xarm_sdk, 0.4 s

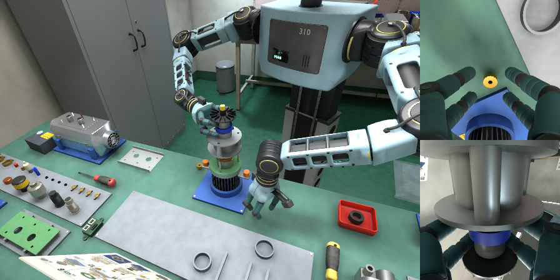R 417 -25 276, 10 99 0, -99 10 0, 41, tips 18 -29 130, 19 28 130, -19 25 130, -19 -26 130. L 438 154 65, -2 -8 -100, 99 -12 -1, 35, tips 18 26 131, 19 -25 131, -19 -25 131, -19 25 131. Base. Camera 825 423 693, -49 -62 -61, -75 66 -8
right.set_servo_cartesian([417.3, -24.9, 275.8, 154.0, 89.9, -122.0])
right.set_gripper_position(313)
right.move_thumb(18.5, -29.2, 130.3)
right.move_index(18.6, 28.2, 130.2)
right.move_middle(-18.6, 25.0, 129.6)
right.move_ring(-18.6, -25.8, 130.2)
left.set_servo_cartesian([437.8, 154.2, 65.2, -179.6, 4.4, 83.4])
left.set_gripper_position(264)
left.move_thumb(18.4, 25.8, 131.3)
left.move_index(18.6, -25.1, 131.2)
left.move_middle(-18.6, -25.1, 131.1)
left.move_ring(-18.6, 25.4, 131.0)
base.move(0.0, 0.0, 0.0)

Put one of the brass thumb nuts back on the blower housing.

right.set_servo_cartesian([417.0, -25.1, 276.9, 167.3, 89.9, -108.7])
right.set_gripper_position(198)
right.move_thumb(18.4, -3.8, 121.9)
right.move_index(19.1, -9.4, 112.7)
right.move_middle(-18.6, -8.1, 114.6)
right.move_ring(-17.6, 8.1, 114.3)
left.set_servo_cartesian([437.3, 154.5, 56.1, -180.2, 4.5, 84.0])
left.set_gripper_position(267)
left.move_thumb(18.4, 25.7, 131.5)
left.move_index(18.6, -25.4, 131.3)
left.move_middle(-18.6, -25.4, 131.4)
left.move_ring(-18.6, 25.6, 131.2)
base.move(-0.1, 0.1, 0.0)
